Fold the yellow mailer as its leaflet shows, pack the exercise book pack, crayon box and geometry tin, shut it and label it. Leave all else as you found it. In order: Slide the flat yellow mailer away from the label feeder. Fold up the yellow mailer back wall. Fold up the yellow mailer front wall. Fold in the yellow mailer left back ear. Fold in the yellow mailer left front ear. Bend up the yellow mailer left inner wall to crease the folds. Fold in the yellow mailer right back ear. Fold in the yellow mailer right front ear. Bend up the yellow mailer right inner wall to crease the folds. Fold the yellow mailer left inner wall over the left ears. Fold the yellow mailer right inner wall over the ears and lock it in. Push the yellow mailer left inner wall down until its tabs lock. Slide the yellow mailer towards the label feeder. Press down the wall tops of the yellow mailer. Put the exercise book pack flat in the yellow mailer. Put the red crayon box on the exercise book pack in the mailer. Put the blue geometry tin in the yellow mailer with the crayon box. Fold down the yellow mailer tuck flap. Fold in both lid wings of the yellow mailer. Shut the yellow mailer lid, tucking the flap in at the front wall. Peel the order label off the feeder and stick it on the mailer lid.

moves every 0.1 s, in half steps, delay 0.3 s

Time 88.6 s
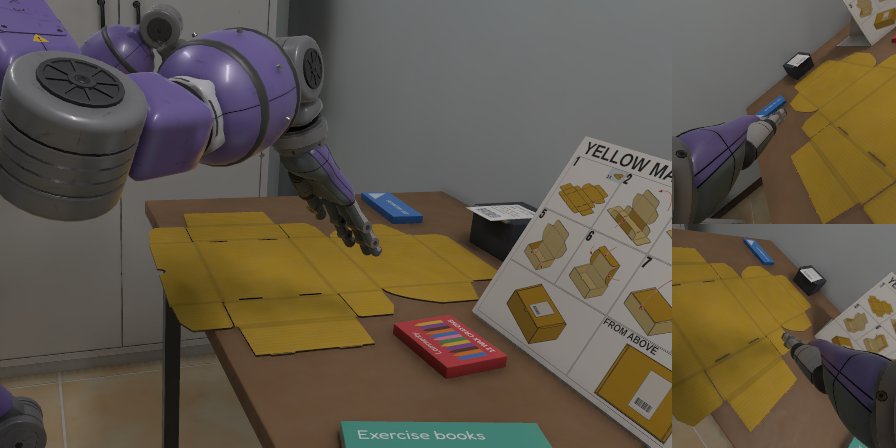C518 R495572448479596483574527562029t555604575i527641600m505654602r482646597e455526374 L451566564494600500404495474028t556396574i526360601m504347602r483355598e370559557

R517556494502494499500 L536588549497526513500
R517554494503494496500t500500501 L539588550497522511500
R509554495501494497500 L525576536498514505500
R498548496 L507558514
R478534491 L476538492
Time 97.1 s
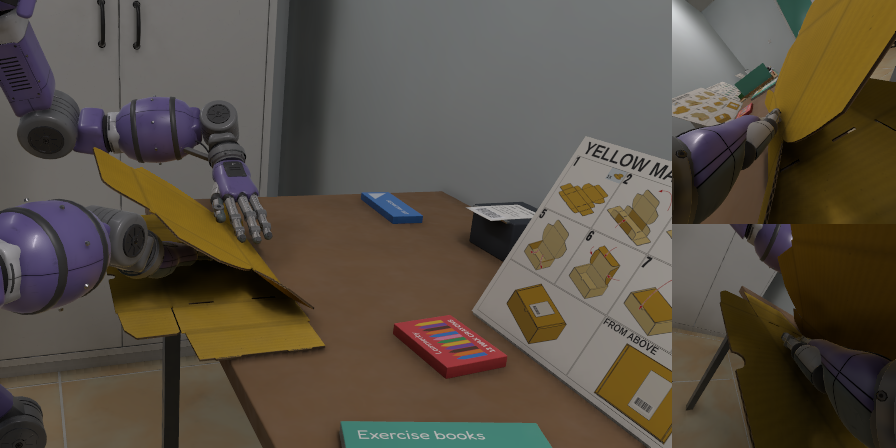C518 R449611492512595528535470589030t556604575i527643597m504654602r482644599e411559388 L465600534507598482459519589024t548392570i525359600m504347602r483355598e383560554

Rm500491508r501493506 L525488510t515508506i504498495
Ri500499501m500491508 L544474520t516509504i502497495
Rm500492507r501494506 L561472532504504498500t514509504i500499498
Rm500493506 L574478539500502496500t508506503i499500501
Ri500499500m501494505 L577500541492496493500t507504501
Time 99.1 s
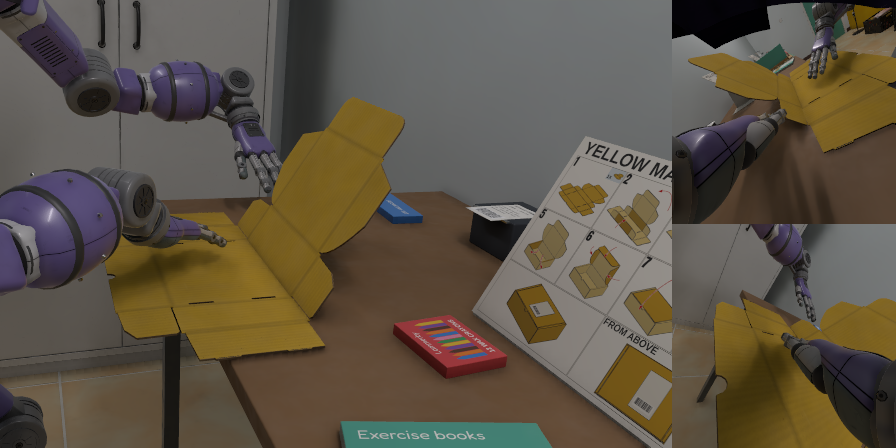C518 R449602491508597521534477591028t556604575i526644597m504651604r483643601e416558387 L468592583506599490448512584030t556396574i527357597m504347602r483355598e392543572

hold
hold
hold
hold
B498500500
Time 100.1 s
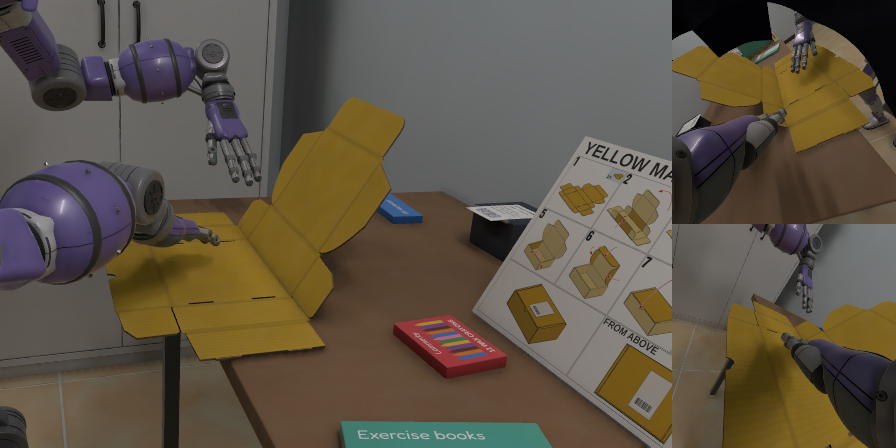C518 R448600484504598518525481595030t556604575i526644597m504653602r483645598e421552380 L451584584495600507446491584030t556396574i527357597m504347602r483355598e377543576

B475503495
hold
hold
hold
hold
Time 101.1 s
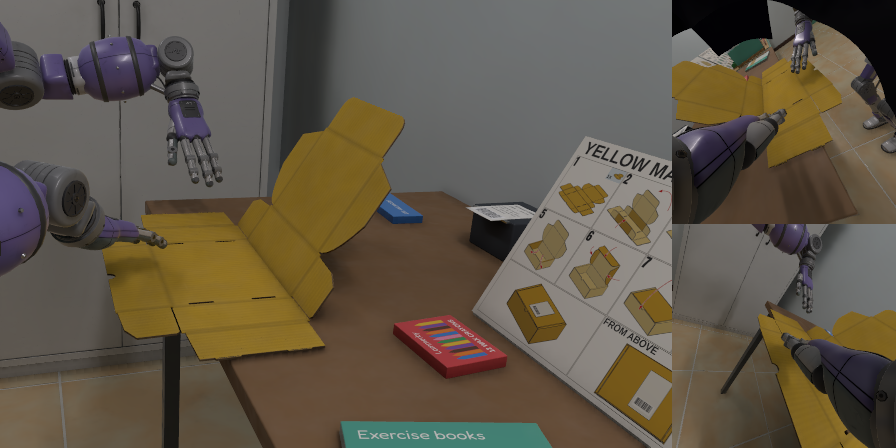C518 R430599477505598518527481594030t556604575i526644597m504653602r483645598e401552374 L436583577496600507448492585030t556396574i527357597m504347602r483355598e362543570

R500490500e508488498 L500488500e493474513
R500490500e510484497 Le491472513
R500498500
hold
hold
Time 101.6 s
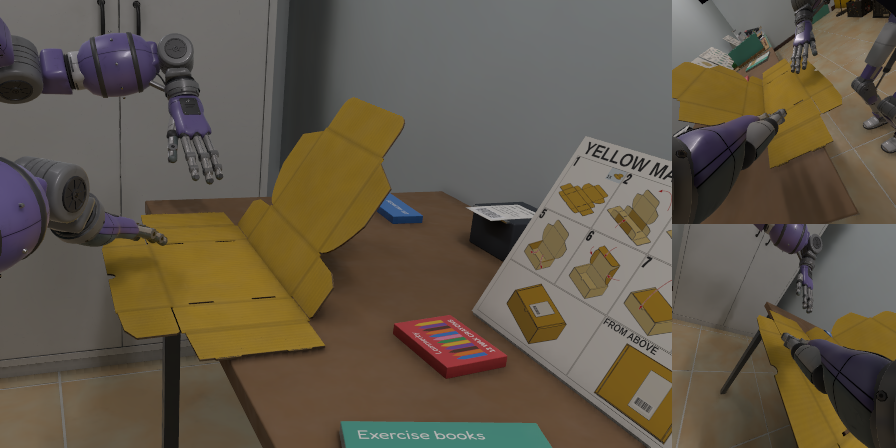C518 R430598477505598518527481594030t556604575i526644597m504653602r483645598e401551374 L436582577496600507448491585030t556396574i527357597m504347602r483355598e361541571

hold
R523492497492494497500 L473508460496496497500
R544482493485486497500 L447514419492492493500
R554478491482482496500 L434520397491492491500
R556478491479482495500 L435520394491492491500
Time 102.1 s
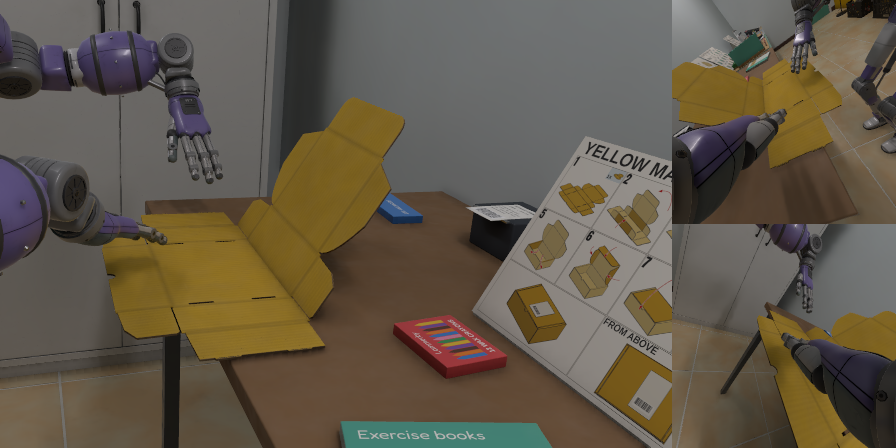C518 R431598477505598518527481595030t556604575i526644597m504653602r483645598e402550373 L436582576496600507448492585030t556396574i527357597m504347602r483355598e360539572

R555480494479482495500 L440524396490492494500
R556482496480482497500 L443526397490492494500
R556484496480482497500 L445528396489490492500
R557482498479480495500 L445530393489490492500
R556484500479480495500 L447532392489492492500
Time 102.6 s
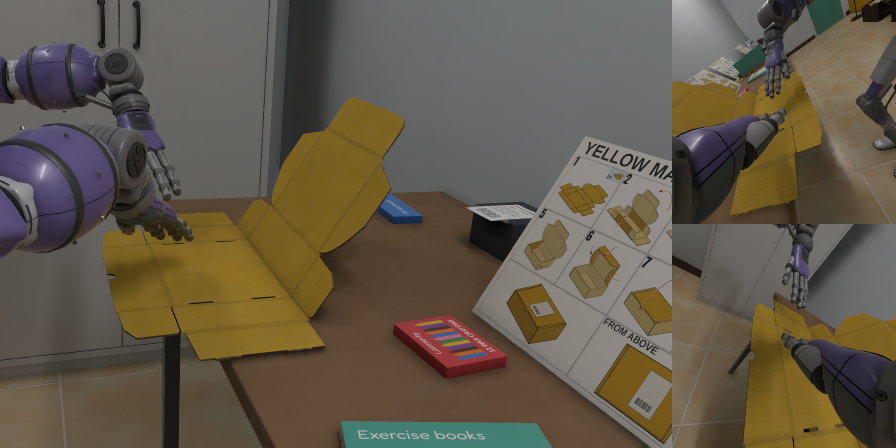C518 R445593474508600502511497599030t556604575i526644597m504653602r483645598e419546377 L420587550502600499441502581030t556396574i527357597m504347602r483355598e337544565

R556486500479480495500 L453536394489492492500
R555486503478480496500 L455542395489490492500
R558486504477480494500 L460546395489490492500e439510407
R557490507477480494500 L466554398488490490500
R558492508477478494500 L471564400487488488500
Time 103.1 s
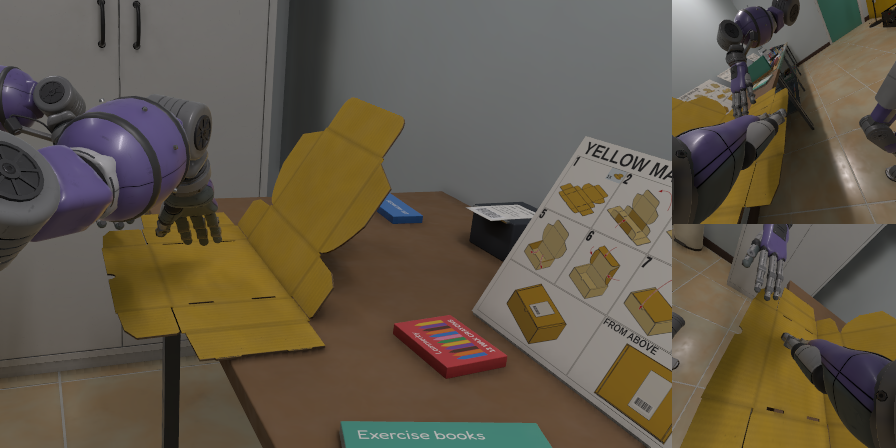C518 R460589473514598485493516598030t556604575i526644597m504653602r483645598e433543385 L406596522510599491435513575030t556396574i527357597m504347602r483355598e317548550

R556496509477478494500 L484578412486486487500
R552498509478480493500 L502584429486486487500
R534512505484488495500 L538558460e534534460
R514528497 L569522485496496497500
R503534485 L556500500
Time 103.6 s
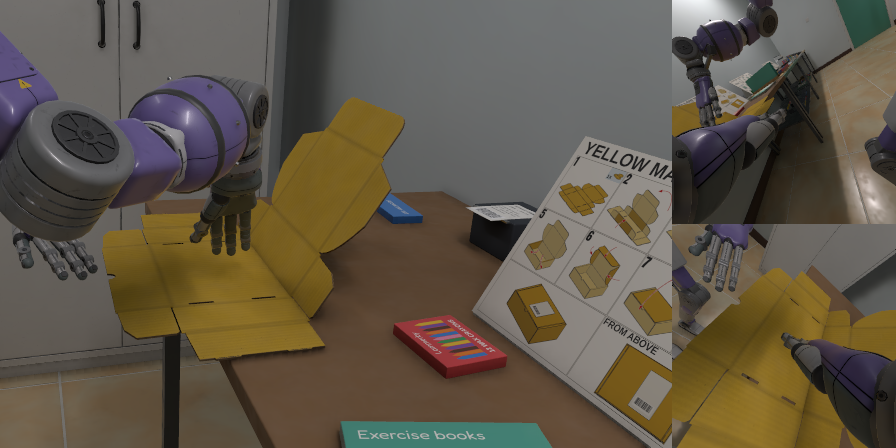C518 R475587474523592468476537590030t556604575i526644597m504653602r483645598e445538399 L399612497521596482429528565030t556396574i527357597m504347602r483355598e305549527

R503532476502500499500 L523498502
R502530472
R502530472m501499502
R503524479i500497503m503498503
Ri501497503
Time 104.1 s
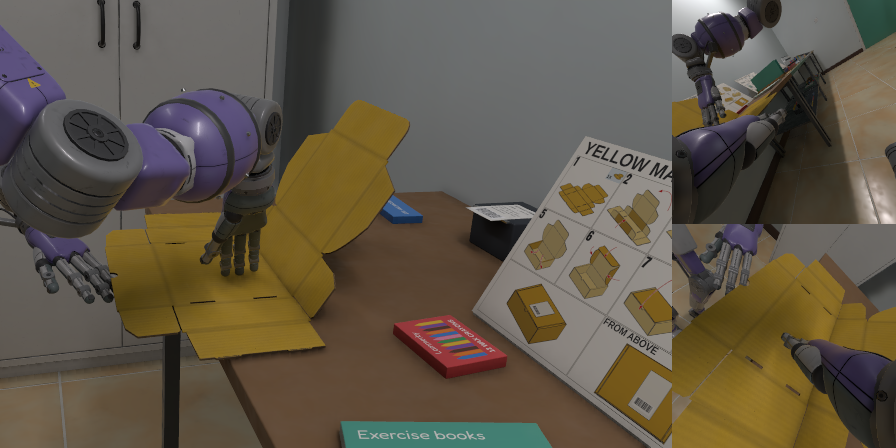C518 R479593471526590466473541587031t556604575i526644597m503656598r483645598e446538401 L410617493523595480428531562030t556396574i527357597m504347602r483355598e313556522

Ri502497503m505493509
Rm505492510 Lr499500500
Ri502497504m505492511 L502496504
Ri501496504m506490513 L510482515500502500500
R498512492i501495505m506489514 L518462527500504500500r499500499
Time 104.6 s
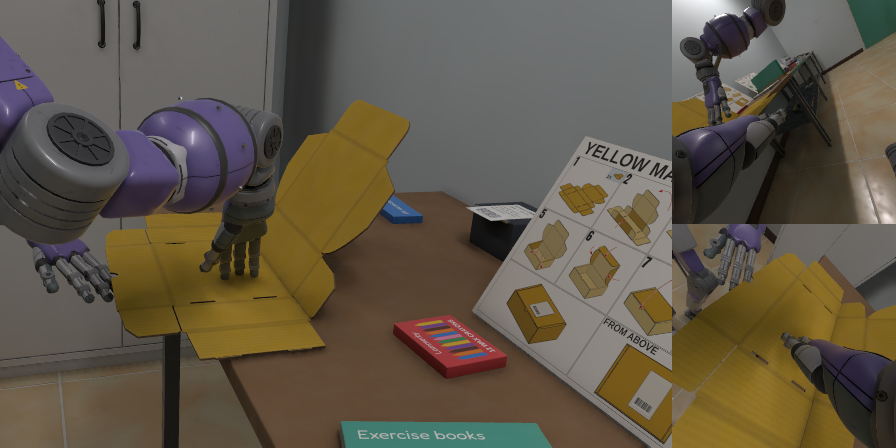C518 R479595469525592469473537589034t556604575i526646594m502660592r483645598e444539398 L410617493524595480428531562030t556396574i527357597m504347602r483355598e313556522

Ri501495505m506488515 L518444527505510504500r497499499
Rm507488514 L517434520506516508500
Ri501496504m508487515 L529428521510522511500r495497496e550516544
Rm508486515 L544430529510524511500r495498497e576522551
Ri502496504m508485516 L559438537512526510500r494496495
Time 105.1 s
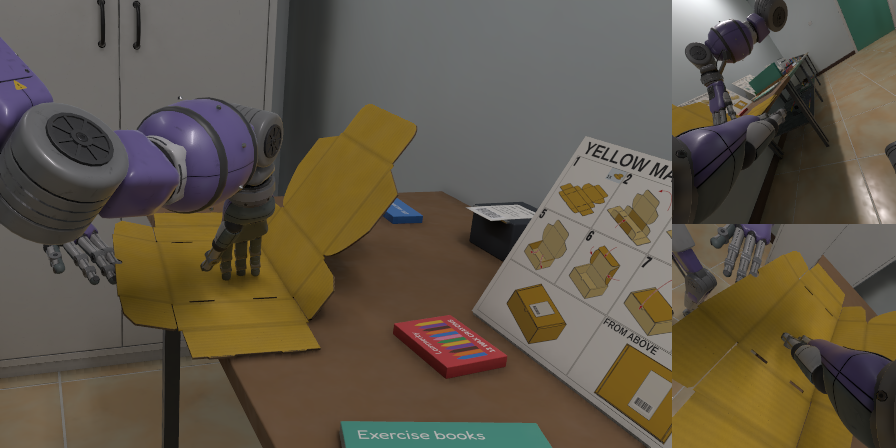C518 R479594469525592470474537589032t556604575i526644596m502659595r483645598e444539398 L411609497520596481432528567030t556396574i527357597m504347602r485358601e315557526

Ri502497504m509485516 L566448541513524512500r494493492
Rm509485516 L566460538515514512500r493493492
Ri501497503m509484516 L566470532517504511500r494493492
Ri501499502m509482517 L563484526517498511500r493494492
Rm510482517 L561494527518498513500
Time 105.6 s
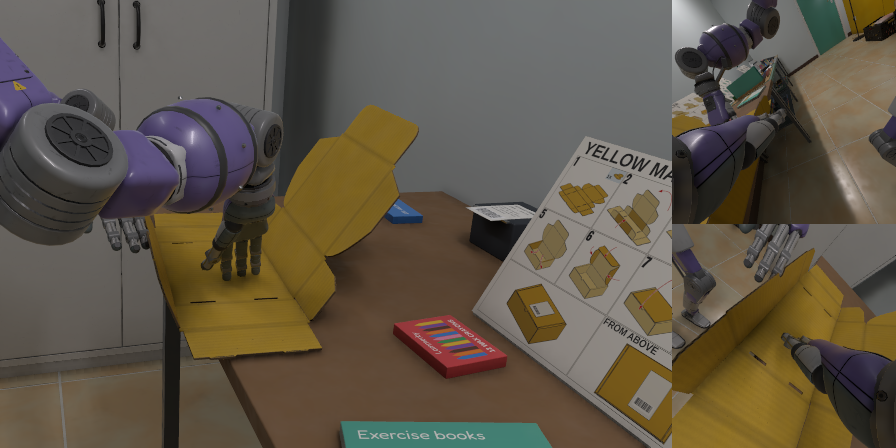C518 R479594469525592470474536590030t556604575i527641598m502657598r483645598e444539397 L423595506507599490446513584030t556396574i527357597m504347602r484358601e335561540

R496518488i501500500m510482517 L557504527518498513500r493499498
Ri501500500m510482517 L551512526516496510500r493501499
Rm510481518 L546522524513496507500r491501499
Rt505499499i499501499 L539528523r490501500e534500492
Rt507499498m508480518 L511512508504492503500m498501502r483501500
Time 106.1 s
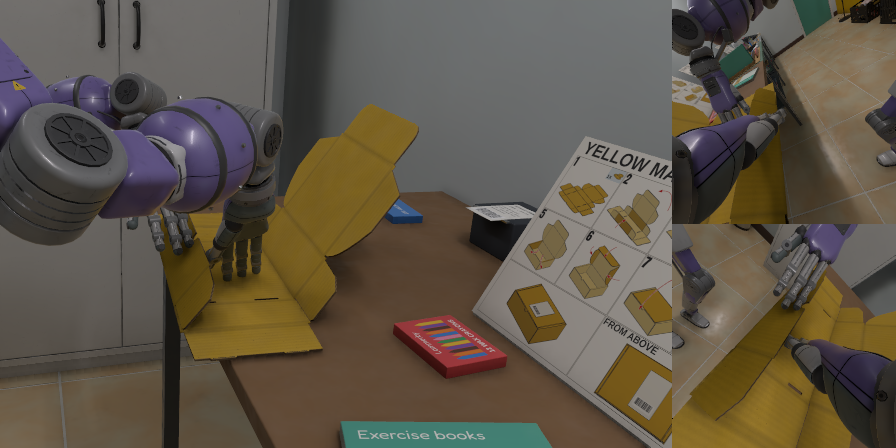C518 R480594469525592471475536590028t552605575i528641600m504655599r483645598e444539397 L436593513496600505448494585030t556396574i527357597m504347602r487353595e357561545

Rt510498497 L482494491499490503500m496501502r479502501
Rt511498497i499502498 L460486480493490499500m495501502r479503501
Rt512497497m508480517 L446486474485492492500m499500500r485503500
Rt510497498 L439498473481494489500r489501497
Rt502499500m510481517 L438510471478494489500r492501496
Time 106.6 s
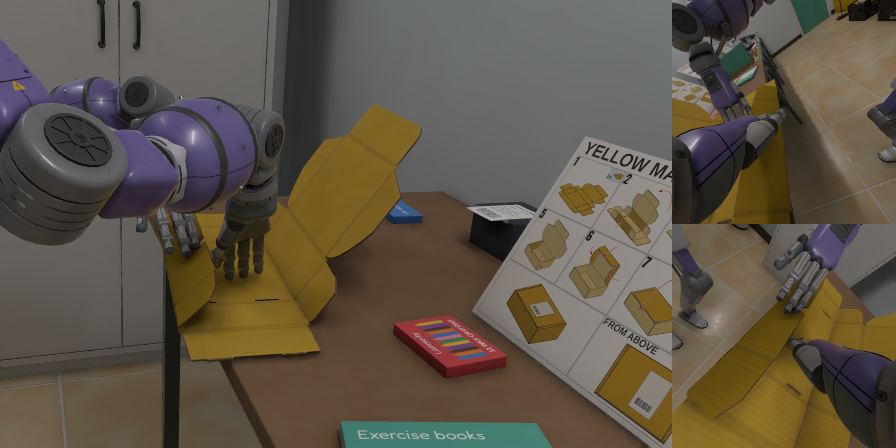C518 R480594469525592471475535590027t548606575i527642598m504654601r483645598e444539397 L438593513498600505449495586030t556396574i527357597m505347602r484353595e360561545

Rt498500502 L436524467481488489500r497502499e398496467
Rt496501502m511481516 L439528473487484491500r501500500e401492461
Rm511481516 L446516514497488499500r504499501e427482490
L459496561507496505500r507500503
Rm511482515 L469488590512500510500r508501504
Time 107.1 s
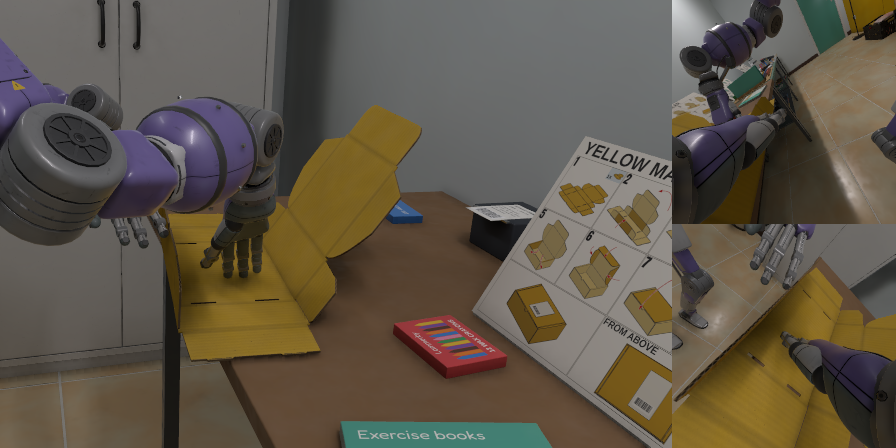C518 R480594469525592471475535590030t557603574i527644597m503653602r483645598e444539397 L422595505509599488444515582030t556396574i527357597m504347602r471356593e338561542

Rm511482515 L472490595510500511500r507500502
L471492593509500509500r504500502e481466546
Rm511483514 L470494596508500507500r502500501e481466541
L470496596508500507500e482464539
L473496588508500507500e486466534
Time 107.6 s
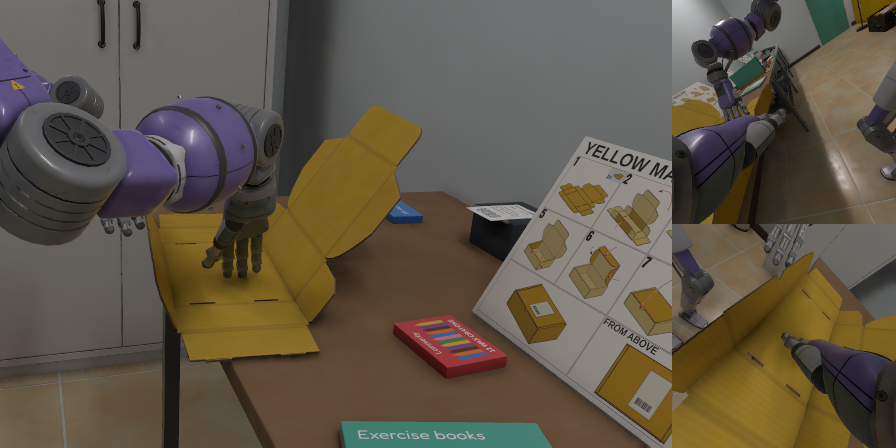C518 R480594469525593472475535590029t556604574i527644597m504652603r483645598e444539397 L412594523505600494441508580030t556396574i527357597m504346602r481355596e326553548

L483498558
L494500523504500503500
Rm510484513
hold
hold
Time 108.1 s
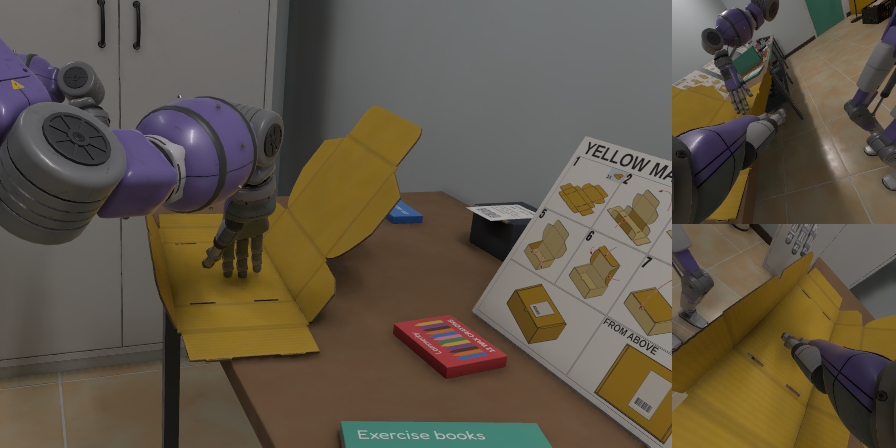C518 R480594469525592472475535590029t556604574i527644597m505652603r483645598e444539397 L406593543501600499441501580030t556396574i527357597m504346602r482355597e321545557

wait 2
L502502499
hold
Rm510484514
L503500501
hold
Rm510485514 L490484512501492502500
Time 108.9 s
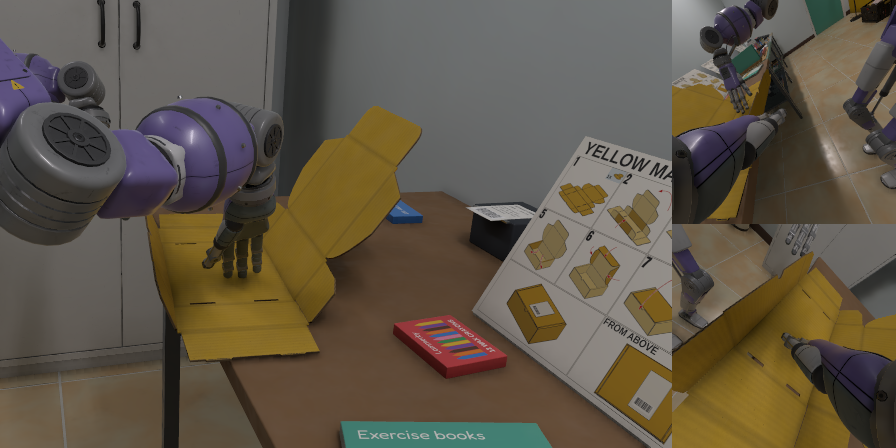C518 R480594469525592471475535590029t556604574i527644597m505653602r483645598e444539397 L406593543500600500441500580030t556396574i527357597m504346602r482355597e322545557

L471456535503480505500
L473438552505470509500
L497438560505464511500
Rm510485513 L530452559505462511500
L554468553505464511500
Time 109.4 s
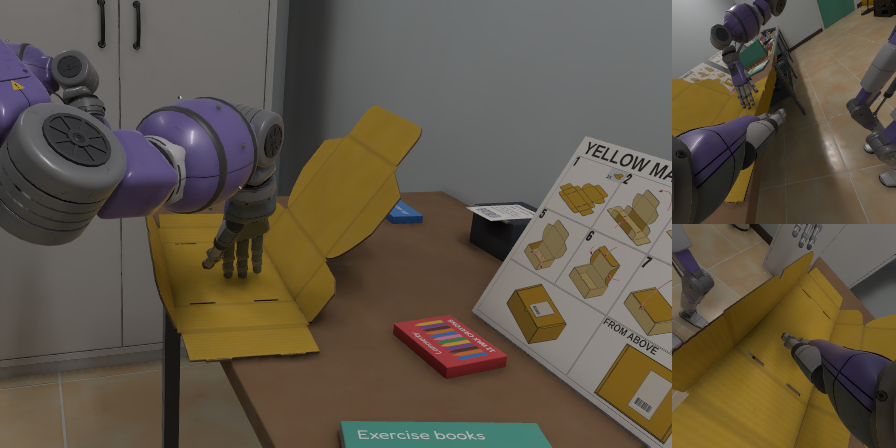C518 R480594469525592471475535590030t556604574i527644597m504653602r483645598e444539397 L402587547498600501433498575030t556396574i527357597m504346602r482355597e318543558

L570482545505468511500e570508536
L580492538506470508500e582514528
L588504531506472508500e588518518
L592516527505472506500e591522507
L593528520505472506500e592526496
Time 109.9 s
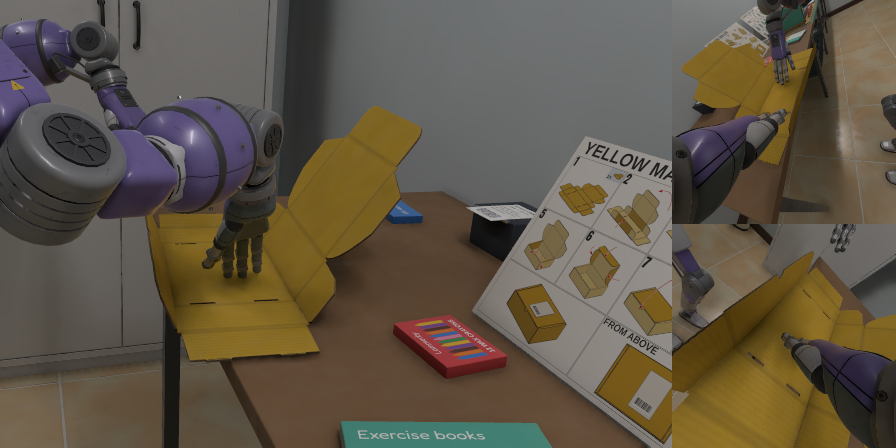C518 R480594469525592471475535590030t556604574i527644597m504653602r483645598e444539397 L413578561488599504414487550030t556396574i527357597m504346602r482355597e326540566

L591538512505474506500e591530485
L589548504505474506500
L587560498505474506500
L564564494504480503500
L529558494503490501500
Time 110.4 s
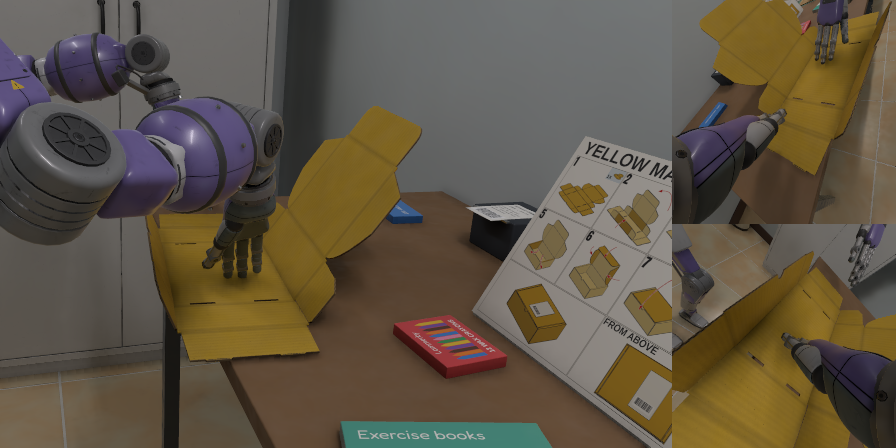C518 R480594469525592471475535590030t556604574i527644597m505653602r483645598e444539397 L436583566479598504406479526030t556396574i527357597m504346602r482355597e350545567

L489544492
Rm510485513 L461522490
L444506488
L440502488m501501501
Rm509486512 L461492495
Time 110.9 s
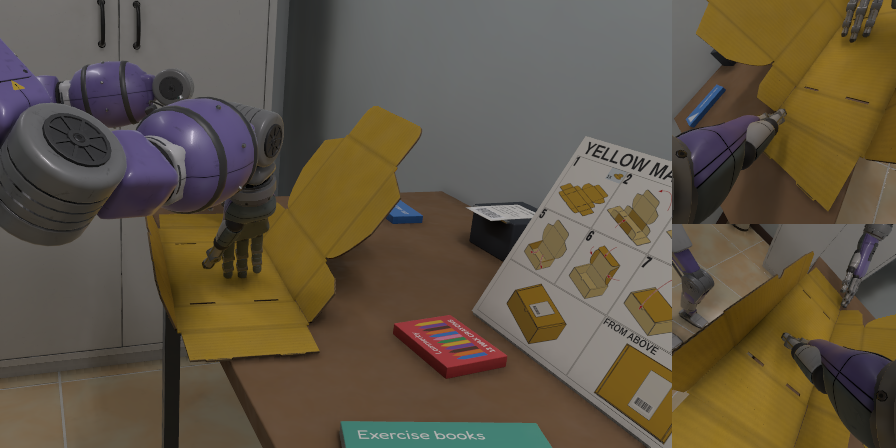C518 R480594469525592471475535590030t556604574i527644597m505653602r483645598e444539397 L444597565476597503404475514030t556396574i527357597m504346602r482355597e361550561

L504472512
L540460534498514501500
L553462551498536501500
L557468563500552500500
L561470567500560500500
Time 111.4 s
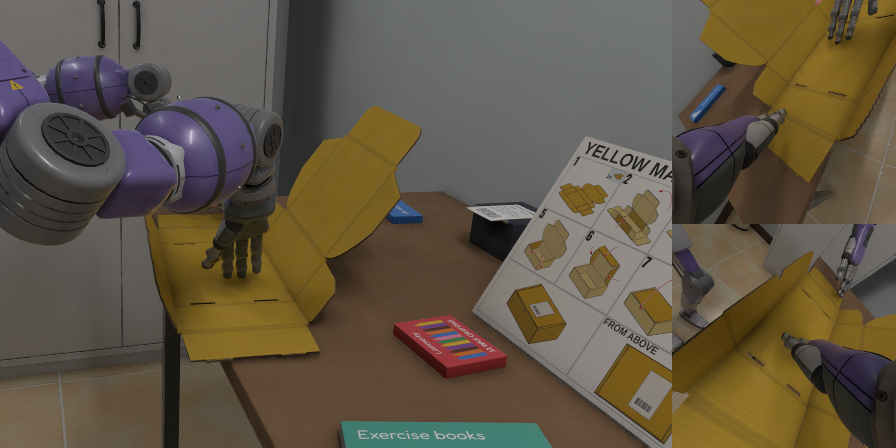C518 R479594469525592471475535590030t556604574i527644597m505653602r483645598e444539397 L437593565477597504404476515030t556396574i527357597m505347602r482355597e351550562

Rm509485513 L551478551500548500500
L528488524
Rm508485514 L508498507502506499500
hold
L500500500
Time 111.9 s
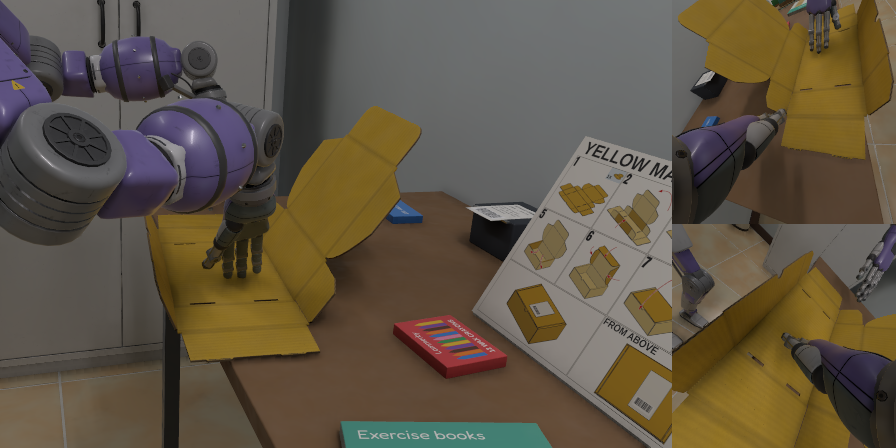C518 R480594469525592471475535590030t556604574i527644597m505653602r483645598e444539397 L450586579479597512418476552030t556396574i527357597m505347602r482355597e372540569

R494514496 L496504488501488502500
R492504502 L488510468501466506500
R493494508 L483516450502450508500
R494486510m508488511 L487516444503446510500
R495482512m505489509 L491516444503446510500
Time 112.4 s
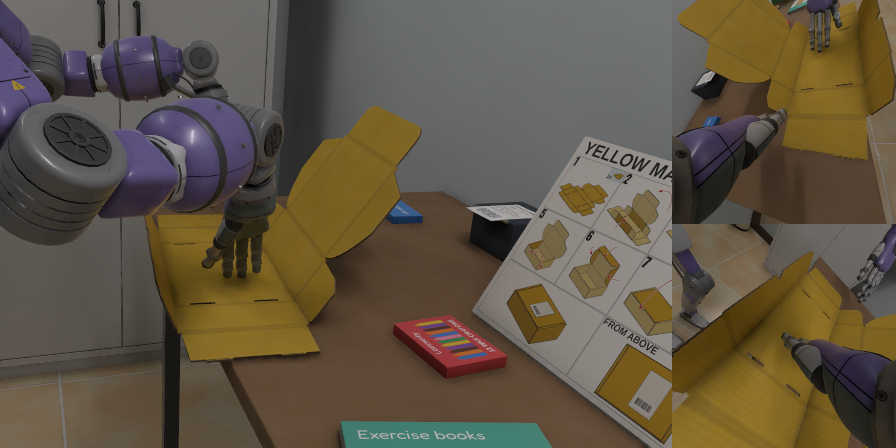C518 R479594469525592471475535590029t556604574i527644597m505653602r483645598e444539397 L450585579479597513418476551030t556396574i527357597m505347602r482355597e372540569

R495478516m504496503 L496516444503444510500
R497480515m503500499 L497522454501456506500
Rm494510491 L498534474500478504500
Rm492512489 L488532490
R501500502m492510491 L474518493500500500500
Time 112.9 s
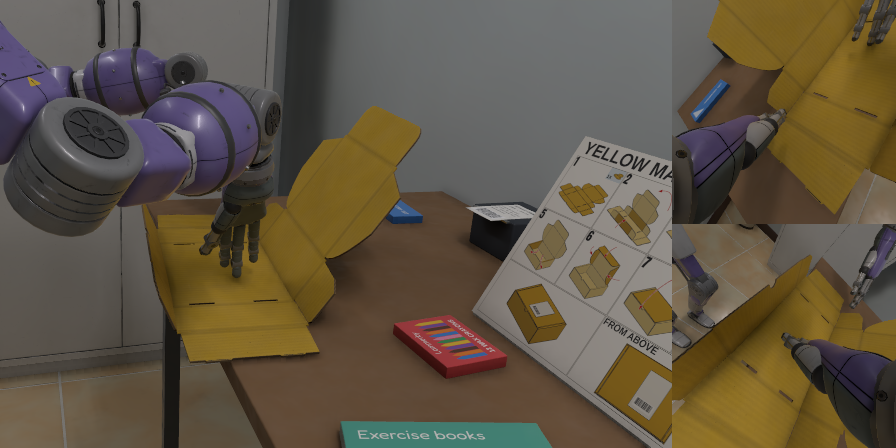C518 R478588473525591466474540588023t556604574i527644597m513640615r483645598e446538401 L447590564467594501406467503030t556396574i527357597m505347602r482355597e367547563

Rm497505495 L460504491
L456502489e456508498
L457502491
L459502490m499501502
L479490497
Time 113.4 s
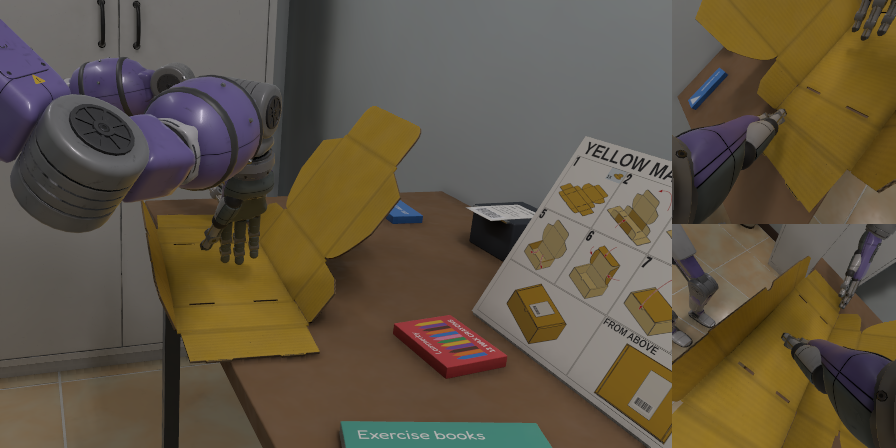C518 R478588473526590465473541587029t556604574i527644597m505653603r483645598e447537403 L441594560467594500406467498030t556396574i527357597m505346601r482355597e362550561

L510468511m500501502
L538458535499518498500m500501501
L548466563496550493500
L551480582496572488500m500500499
L558484592496582484500m500498497
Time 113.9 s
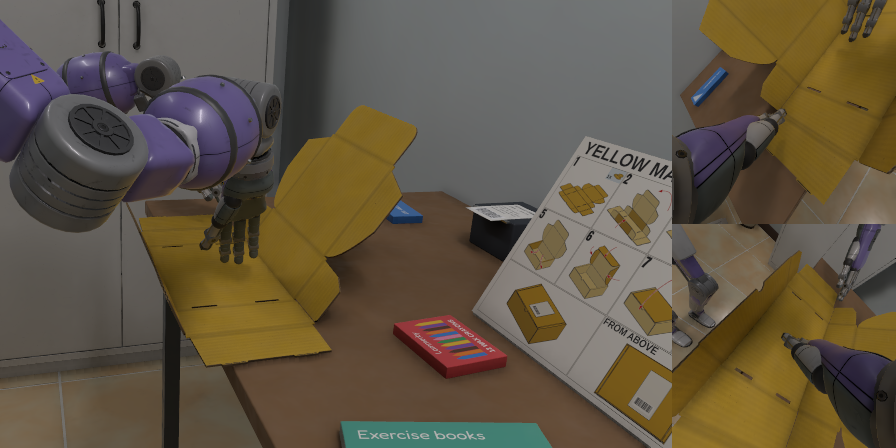C518 R478588473526590465474541587030t556604574i527644597m505653602r483645598e447537403 L437590561467594500406467500030t556396574i527357597m504347603r482355597e356550562

L551488568498564487500m500501500
L528492533498534492500m500497496
hold
L498500501
hold
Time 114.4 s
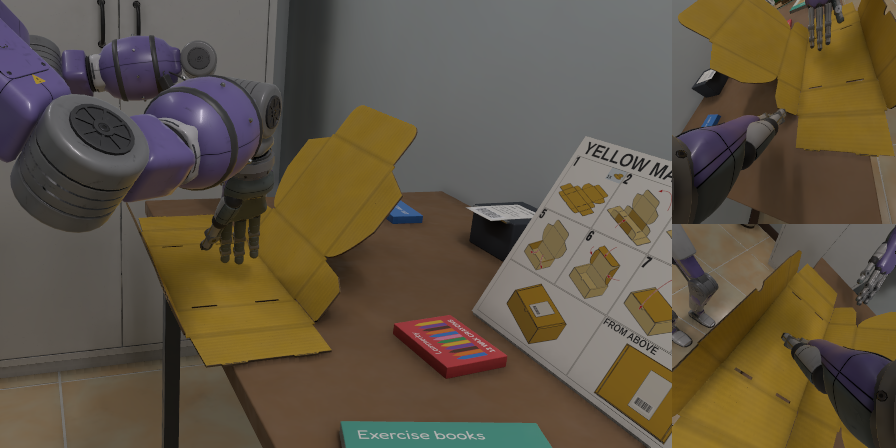C518 R478588473526590465474541587030t556604574i527644597m505653602r483645598e447537403 L451585580479597513418476552028t556396574i527357597m504351608r482355597e371540569

R504506494500498500500 L516508505501510502500
R508516485500496500500 L545518513501532502500
R509524478 L568526506500550500500m500501500
R507528474 L576532486500556500500m500497496
R506528472 L570532469502556499500
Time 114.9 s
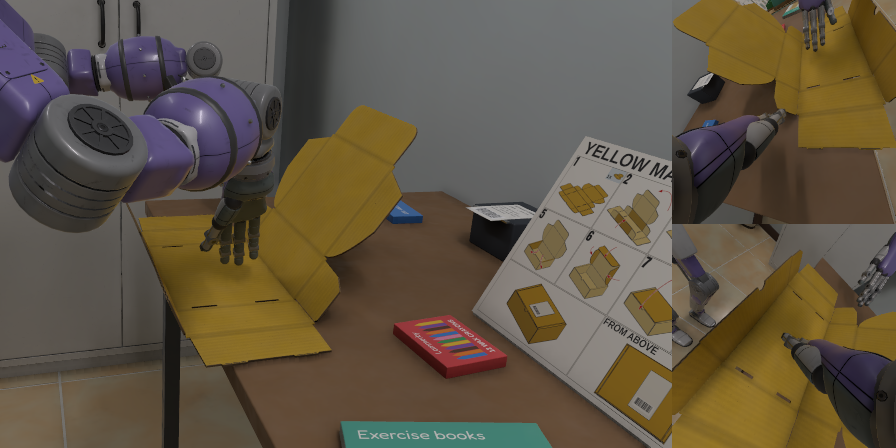C518 R479588472526590465473541587030t556604574i527644597m505653602r483645598e447537402 L453586581480597514422476558028t556396574i527357597m504350606r482355597e374539569

R505528470 L560530463502556499500
R502528474m500497504 L531516468502542499500
Ri500498502m501495506 L494496476503518501500
Ri501497503m502491512 L464482482505500502500
Rm503489514 L447474480506488504500i500500499
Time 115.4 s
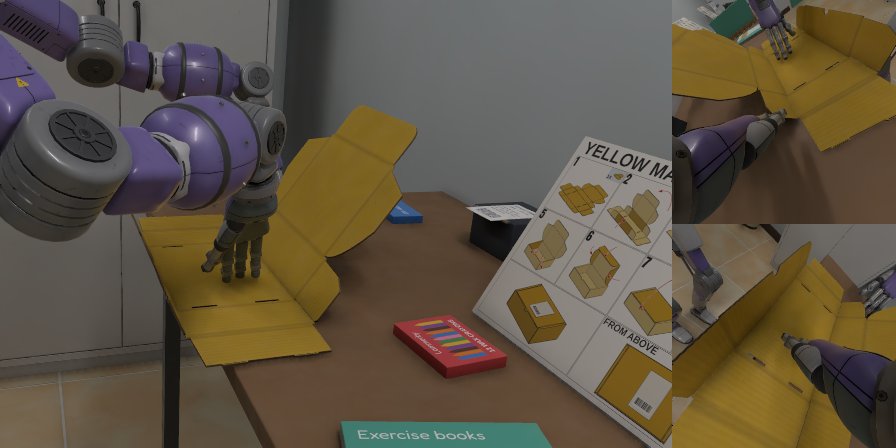C518 R480594467526591468472539588034t556604574i526645595m503660593r483645598e445538398 L470594575489597521458476588028t556396574i527357597m504350607r482355597e402528559

L438464467509478504500
Ri502497504m504489514 L433460453513470509500
Ri502497504m504488515 L435460439515464512500i501500500
Ri502496504m504487516 L448460428516462514500
R500514491488498499500m504487516 L468458420517464516500i501500501
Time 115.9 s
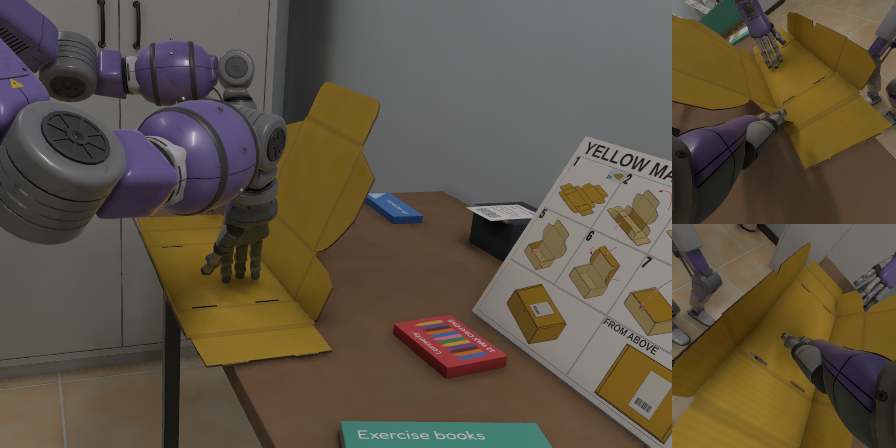C518 R480595466526592470472537589034t556604574i526645595m502660593r483645598e444538396 L459587569485595527453469583028t556396574i526357597m504350606r482355597e389536564

Rm504488514 L483460414515470517500
Ri501497503m505486515 L493474416510482511500i501498498e525498487
Rm505485516 L502494425503494505500e523498488
Rm505485516 L516512431i502498498
Rm505484516 L531522442i501499499m501496495
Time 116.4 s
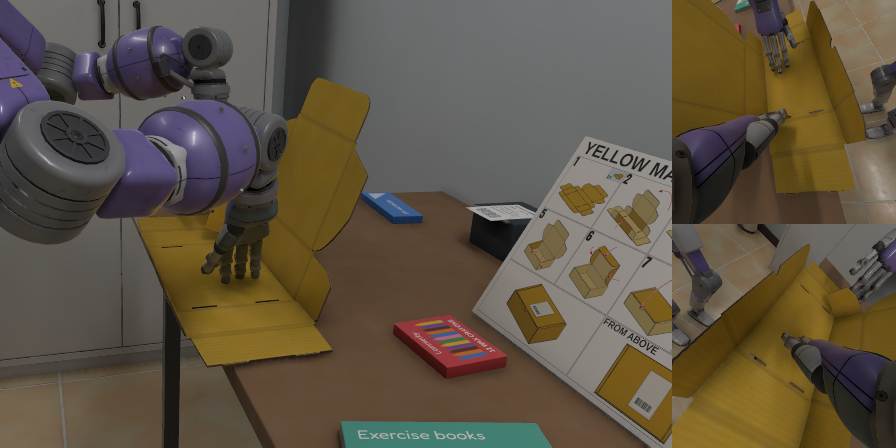C518 R480594467526592471471536589032t555604574i527643597m503659596r483645598e444538396 L448578552466588534437452561027t556396574i526358599m504350606r482355597e381542563

R501516488i500499502m505483517 L537526454m501495494
Rm505483517 L526512471i499501501m500496495
Rm505483517 L503476489m500501500
Ri499499501m505482517 L481436503i499500500m500501500r500499498e499470534
Ri499500500m505481518 L467408519i500501500m500496495r500499499e492438567
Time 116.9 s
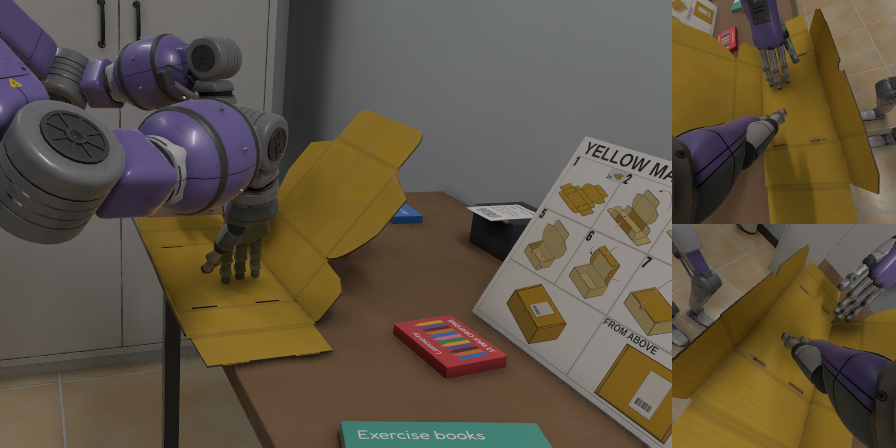C518 R480594467526592471471536589030t555604574i528642598m504657598r483645598e444538396 L452580536463587534436450559028t556396574i528357598m504349606r482356599e388543557

L456412541500500500500m500494493e473416588
Ri500501499m505481518 L444446571497500499500e436424591
L427482591494500496500i500496495r500501501
L410502588493500495500m500501500
Rm505480519 L399510574493500495500
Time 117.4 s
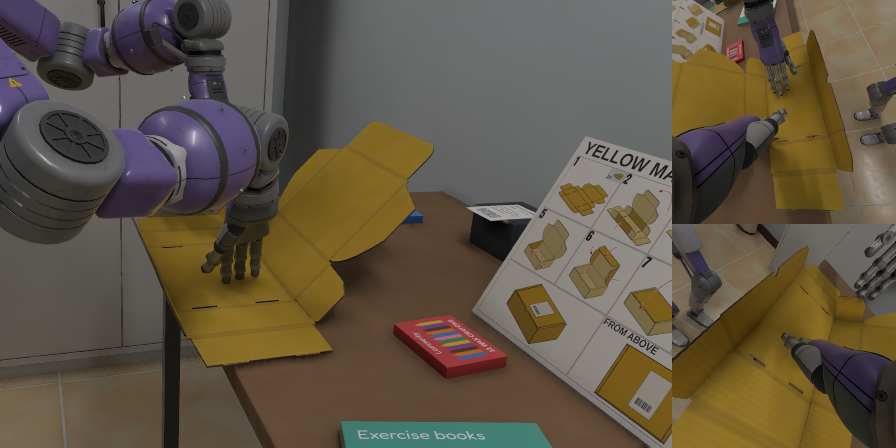C518 R480594467525592471471535589030t555604574i527642598m504656599r483645598e444538396 L445563539465587534436451559026t556396574i526361603m504349606r482354597e388532567

Ri499501499 L389516555493502495500m500501500
Ri500501499m505479519 L385524534493502495500m500495493
Rm505478520 L383534517493500495500i501497496
Rm505477520 L386544500492500493500
Rm505477520 L393556480491502491500
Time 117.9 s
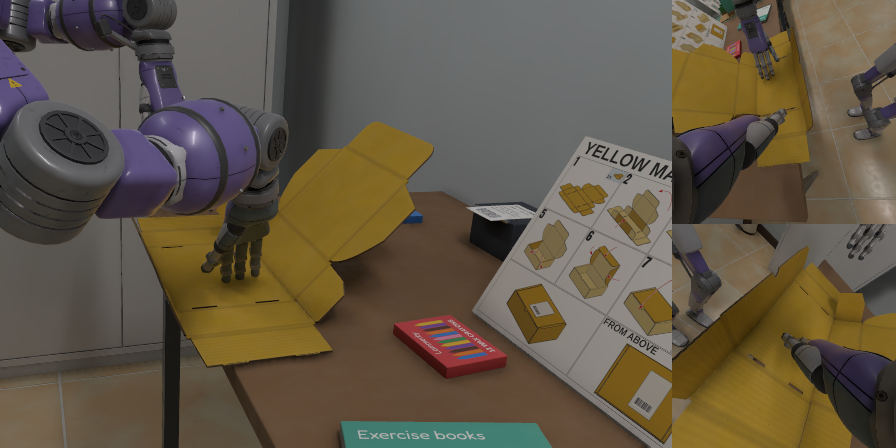C518 R480594467525592472471535589030t555604574i526643597m504655599r483645598e444538396 L421565558470591529434458563025t556396574i526360601m504353610r482355598e356521583

Rm505477520 L413568461491502491500
Rm505477520 L438582444488502490500i500497496
L470588432485502488500
L508584424482504482500
Rm505477520 L539560440486504485500m500501500
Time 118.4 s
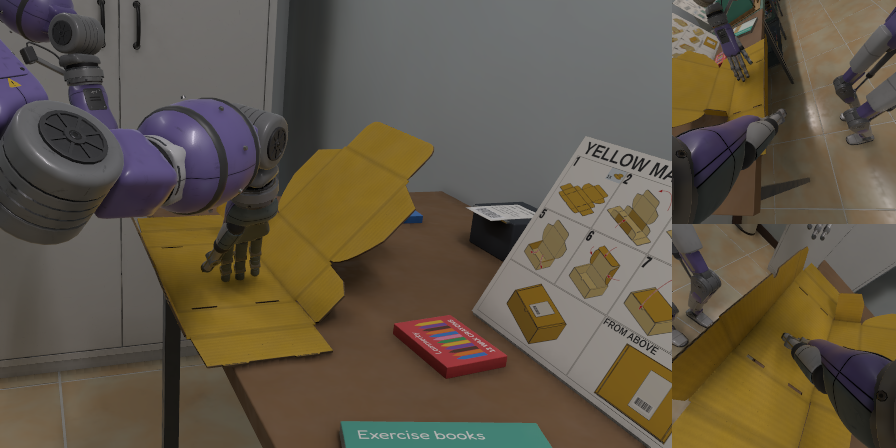C518 R480594467526593472471535589030t555604574i527644597m504654600r483645598e444538396 L396577556476594524433466566027t556396574i527360601m504350606r482355598e331492586

Rm505477520 L559520479495504494500
L571480520504506503500m500496495
Rm505476520 L577468532508510507500
Rm505477519 L582468528513514512500
L583468518516512514500
